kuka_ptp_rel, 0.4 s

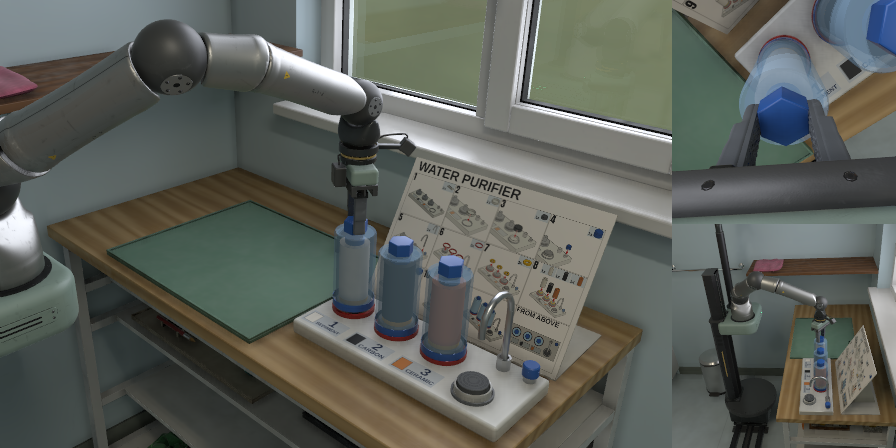R joints 61 54 52 80 -43 67 -149, 563 -310 210, 0 0 -100, -57 -82 0, 37. Torso joints 574. Base. Camera -342 -1111 765, 66 62 -42, 69 -72 2

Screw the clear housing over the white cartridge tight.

PTP_REL {A1 -4.59, A2 -3.86, A3 -9.40, A4 0.14, A5 8.32, A6 -3.56, A7 43.10}
GRIP(0.3)
